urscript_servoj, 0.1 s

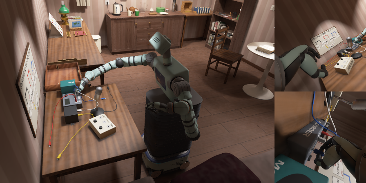R joints 75 51 -64 55 -30 23 23, 788 -231 75, 91 0 -40, 3 100 7, 1, tips 15 28 90, 16 47 91, 5 38 53. L joints 10 45 63 132 127 -99 37, 379 381 264, 47 -46 -76, -79 17 -59, 15, tips 14 -20 91, 14 -59 92, 5 -37 62. Torso joints 154. Base. Camera 772 1215 998, -29 -78 -55, -94 33 4
servoj([1.3131, 0.8899, -1.1114, 0.9570, -0.5242, 0.4061, 0.4031]) # right
rq_move(251) # right
set_thumb([0.015, 0.028, 0.090]) # right
set_index([0.016, 0.047, 0.091]) # right
set_middle([0.005, 0.038, 0.053]) # right
servoj([0.1825, 0.7847, 1.0975, 2.3103, 2.2139, -1.7336, 0.6469]) # left
rq_move(207) # left
set_thumb([0.014, -0.020, 0.091]) # left
set_index([0.014, -0.059, 0.092]) # left
set_middle([0.005, -0.037, 0.062]) # left
set_torso([0.154])
set_base([0.000, 0.000, 0.0000])

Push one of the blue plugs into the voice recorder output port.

servoj([1.2969, 0.8691, -1.0927, 0.9303, -0.5247, 0.4191, 0.3733]) # right
rq_move(255) # right
set_thumb([0.018, 0.047, 0.079]) # right
set_index([0.020, 0.029, 0.078]) # right
servoj([0.1847, 0.7861, 1.0942, 2.3091, 2.2112, -1.7330, 0.6478]) # left
rq_move(206) # left
set_thumb([0.013, -0.019, 0.091]) # left
set_base([0.000, 0.000, 0.0001])
